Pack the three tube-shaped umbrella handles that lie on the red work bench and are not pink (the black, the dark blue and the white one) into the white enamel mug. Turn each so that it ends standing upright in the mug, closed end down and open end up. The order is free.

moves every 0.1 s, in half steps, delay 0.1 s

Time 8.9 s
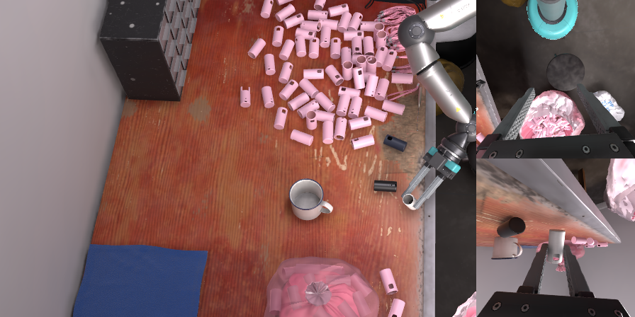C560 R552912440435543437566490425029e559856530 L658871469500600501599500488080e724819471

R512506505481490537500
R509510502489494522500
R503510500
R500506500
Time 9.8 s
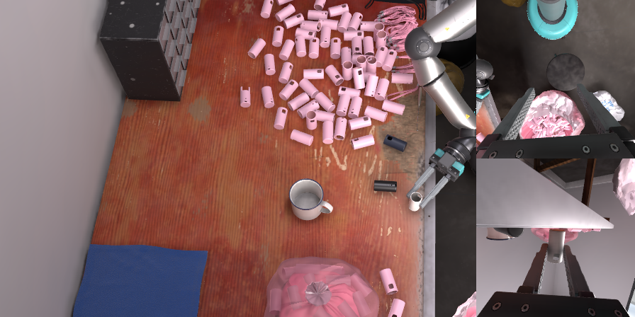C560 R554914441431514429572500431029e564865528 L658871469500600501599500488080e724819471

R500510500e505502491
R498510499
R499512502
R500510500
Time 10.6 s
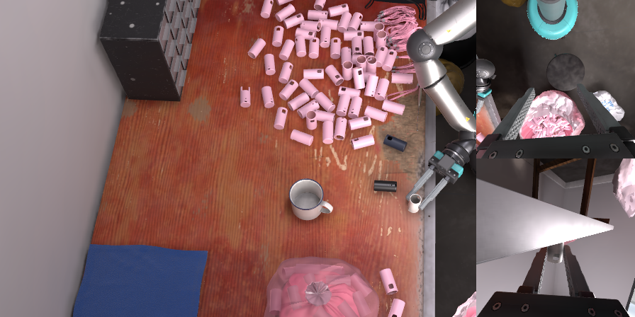C560 R554916441431514429572500430029e565866527 L658871469500600501599500488080e724819470

hold
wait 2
R500500500500500500516
hold
hold
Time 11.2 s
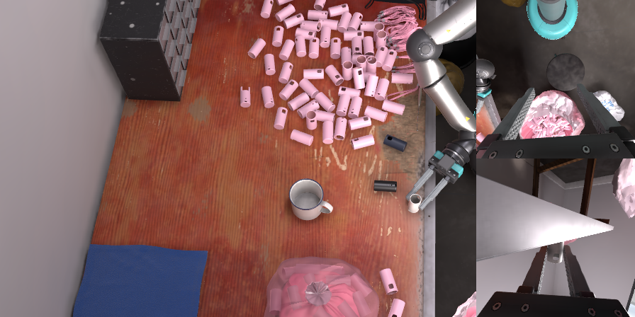C560 R554916441431514429572500431034e564866527 L658871469500600501599500488080e724819470

hold
R500498500
R498490499508500494500
R494480498516502485500
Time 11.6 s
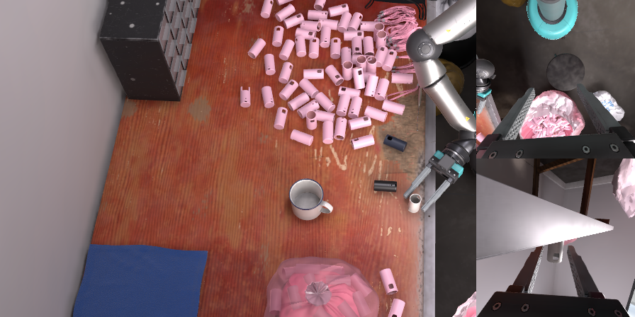C560 R554916441431515429572500431045e564866527 L658871469500600501599500488080e724819470

R491466495528502474500
R488454495537502463505
R487456499538506456500
R486468507534512452500
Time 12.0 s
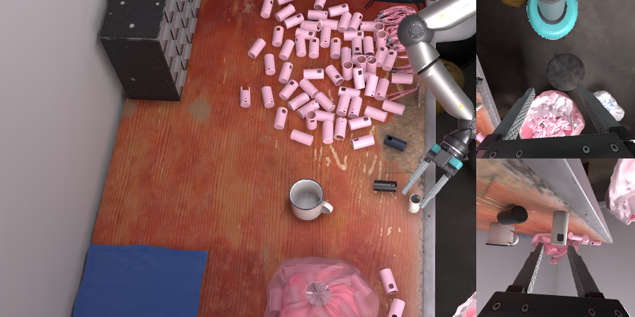C560 R552908440437545437571500429049e558855531 L658871469500600501599500488080e724819470

R481488515526522451500
R476508524521532452500
R475516529518538452500
R475518529517538453500
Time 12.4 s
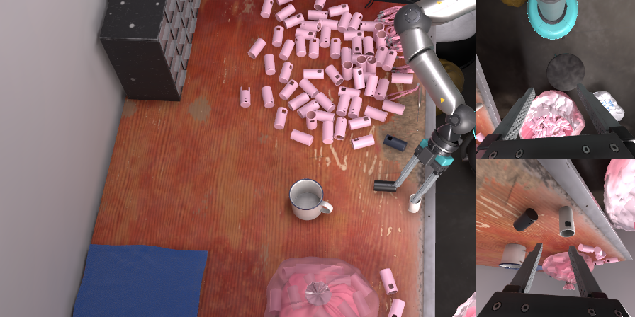C560 R548906444450576459554491417050e556847532 L658871469500600501599500488080e724819470

R474520530518538455500
R474520530518538455500
R475520529517540453500
R475518529515540455500e510498474
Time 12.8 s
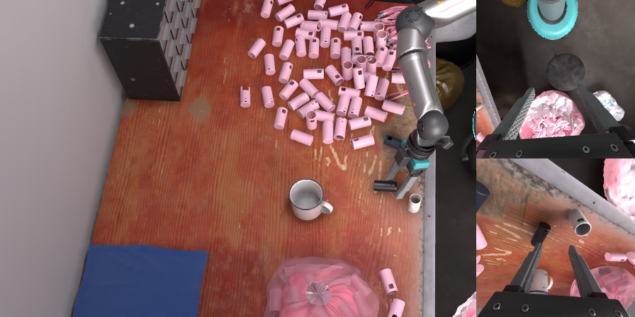C560 R542910451472594482524489403050e556846529 L658871469500600501599500488080e724819470

R476516527514536456500e512500468
R476514524513534461500e517506462
R483512520511526469500e517506462
R490508512509516481500
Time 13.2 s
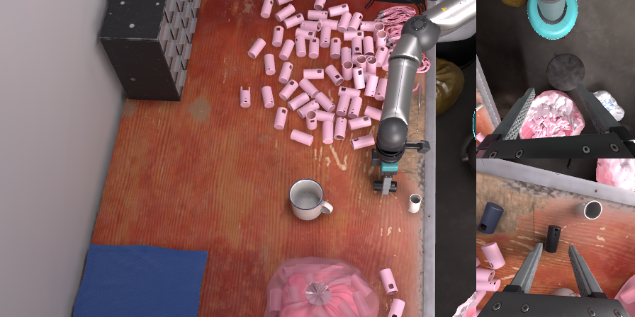C560 R537914456501600496494496400050e559846522 L658871469500600501599500488080e724819470

R493504508504508493500
hold
hold
R498500499500500500500
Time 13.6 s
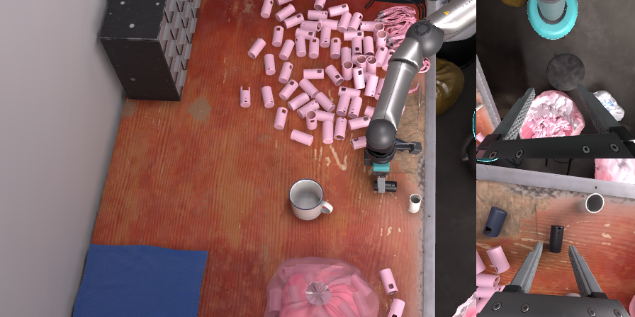C560 R536914457507600499489499401050e561846518 L658871469500600501599500488080e724819470

hold
hold
R503510500
R504522501500502500500
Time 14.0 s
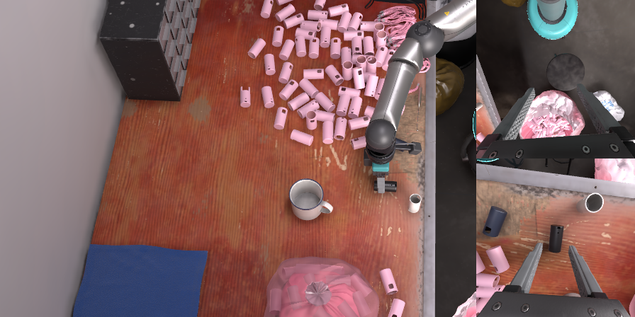C560 R536914457507600498489499401050e562846518 L658871469500600501599500488080e724819470

R504534501
R503542500
R501536498
R500524500
